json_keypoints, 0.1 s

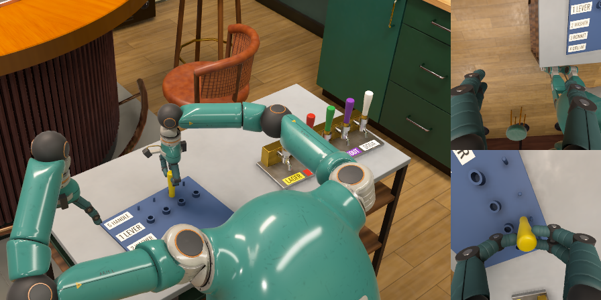R 566 21 77, 0 0 -100, 99 -17 0, 19, tips 0 -19 128, 12 16 131, -12 17 130. L 276 421 307, -1 -1 -100, 0 -100 1, 126, tips 0 75 145, 12 -74 147, -12 -74 147. Base. Camera -745 634 1335, 67 -41 -62, -50 -87 4
{"right": {"points": [565.5, 21.3, 196.6, 546.9, 24.4, 76.6, 584.9, 18.0, 76.7], "thumb": [0.0, -19.3, 128.4], "index": [11.5, 16.1, 130.5], "middle": [-11.5, 16.5, 130.5]}, "left": {"points": [277.0, 422.1, 427.2, 276.4, 348.1, 307.7, 276.3, 494.2, 306.7], "thumb": [0.0, 75.1, 145.4], "index": [11.5, -74.1, 146.5], "middle": [-11.5, -74.1, 146.5]}, "base": [0.0, 0.0, 0.000]}

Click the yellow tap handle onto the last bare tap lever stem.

{"right": {"points": [564.2, 17.4, 214.6, 552.7, 19.3, 94.6, 576.4, 15.3, 94.6], "thumb": [0.0, -10.4, 124.4], "index": [11.5, 8.1, 126.5], "middle": [-11.5, 7.5, 126.5]}, "left": {"points": [276.8, 422.1, 427.3, 276.3, 348.2, 307.8, 276.1, 494.2, 306.7]}}
